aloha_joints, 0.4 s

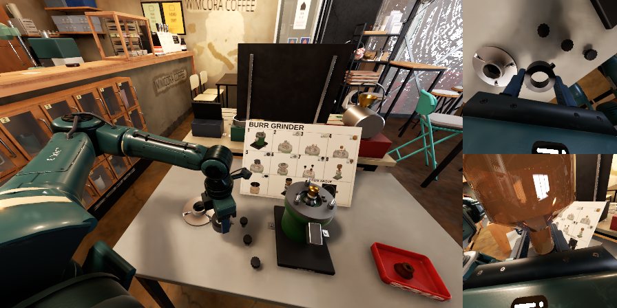R joints 94 76 -104 84 5 73 80, 478 -301 313, 17 98 1, 98 -17 0, 42. L joints 90 58 -101 129 83 -81 32, 344 205 96, 0 -1 -100, -64 -77 0, 57. Torso joints 340. Base. Head 29 35. Camera 107 42 525, 72 39 -57, 48 -88 0
[1.572, 1.011, -1.763, 2.253, 1.447, -1.415, 0.552, 0.52, 1.649, 1.322, -1.807, 1.460, 0.094, 1.268, 1.400, 0.38, 0.340, 0.000, 0.000, 0.000, 0.501, 0.606]

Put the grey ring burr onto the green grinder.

[1.766, 0.868, -1.655, 2.157, 1.701, -1.550, 0.598, 0.43, 1.657, 1.325, -1.803, 1.463, 0.091, 1.267, 1.411, 0.29, 0.336, 0.000, 0.000, 0.000, 0.499, 0.605]
